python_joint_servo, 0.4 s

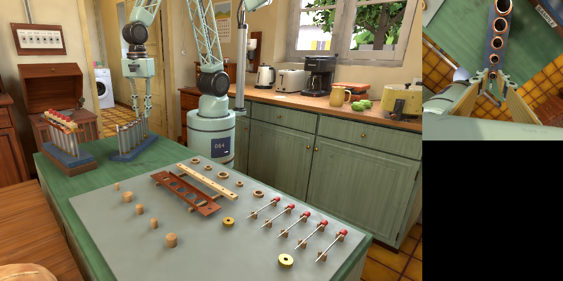R joints 75 11 139 0 30 -38, 142 -423 149, 0 0 -100, -60 -80 0, 27. Torso joints 38. Base. Camera 1318 -637 426, -85 41 -34, 44 90 0
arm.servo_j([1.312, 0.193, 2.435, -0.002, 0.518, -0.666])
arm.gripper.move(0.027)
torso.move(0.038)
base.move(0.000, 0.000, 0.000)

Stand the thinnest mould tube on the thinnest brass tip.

arm.servo_j([1.311, 0.204, 2.438, -0.003, 0.503, -0.663])
arm.gripper.move(0.019)
